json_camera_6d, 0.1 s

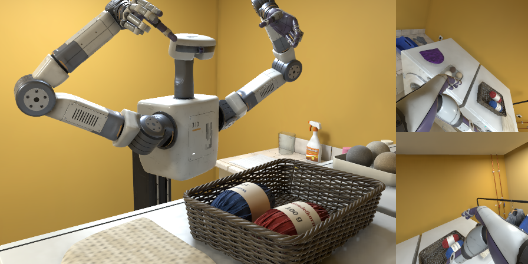R -76 -240 880, 75 58 -31, -26 -17 -95, 96, tips 15 -12 123, 23 106 124, 6 106 125, -10 40 66, -21 39 60. L 259 -321 1214, -39 59 -71, -91 -36 20, 96, tips 15 12 123, 21 -106 124, 4 -106 125, -13 -107 122, -28 -104 102. Camera 1651, 1 -98 -22
{"right": {"position": [-0.076, -0.240, 0.880], "rotation": [0.607, -0.794, -0.022, -0.257, -0.170, -0.951], "gripper": 0.096, "thumb": [0.015, -0.012, 0.123], "index": [0.023, 0.106, 0.124], "middle": [0.006, 0.106, 0.125], "ring": [-0.010, 0.040, 0.066], "little": [-0.021, 0.039, 0.060]}, "left": {"position": [0.259, -0.321, 1.214], "rotation": [0.136, -0.727, -0.673, -0.913, -0.356, 0.200], "gripper": 0.096, "thumb": [0.015, 0.012, 0.123], "index": [0.021, -0.106, 0.124], "middle": [0.004, -0.106, 0.125], "ring": [-0.013, -0.107, 0.122], "little": [-0.028, -0.104, 0.102]}}

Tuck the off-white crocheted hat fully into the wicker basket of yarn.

{"right": {"position": [-0.081, -0.204, 0.836], "rotation": [0.648, -0.753, -0.113, -0.304, -0.120, -0.945], "gripper": 0.096, "thumb": [0.015, -0.012, 0.123], "index": [0.023, 0.106, 0.124], "middle": [0.006, 0.106, 0.125], "ring": [-0.010, 0.041, 0.066], "little": [-0.021, 0.039, 0.060]}, "left": {"position": [0.259, -0.320, 1.213], "rotation": [0.135, -0.726, -0.674, -0.913, -0.356, 0.200], "gripper": 0.096, "thumb": [0.015, 0.012, 0.123], "index": [0.021, -0.106, 0.124], "middle": [0.004, -0.106, 0.125], "ring": [-0.013, -0.107, 0.122], "little": [-0.028, -0.104, 0.102]}}
